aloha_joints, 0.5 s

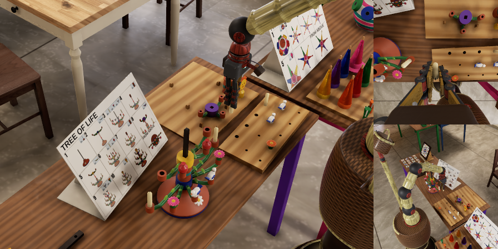R joints -26 4 34 93 0 48 17, 506 235 251, 1 0 -100, 17 -99 0, 11. Torso joints 271. Base. Camera -285 1311 1387, 49 -53 -69, -71 -71 4
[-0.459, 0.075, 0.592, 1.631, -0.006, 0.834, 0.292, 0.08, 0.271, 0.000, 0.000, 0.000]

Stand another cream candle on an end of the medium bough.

[-0.639, 0.124, 0.505, 1.514, -0.003, 0.988, 0.475, 0.05, 0.271, 0.000, 0.000, 0.000]
